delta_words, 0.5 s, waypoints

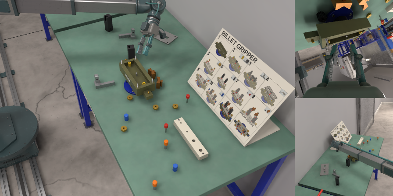R -19 889 1134, -32 60 -73, 70 -37 -61, 30. Base. Camera 1027, 0 73 69, 100 0 0

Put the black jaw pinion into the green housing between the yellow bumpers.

R down 28 away 47 tipnear 4 ccw 15 tipleft 27
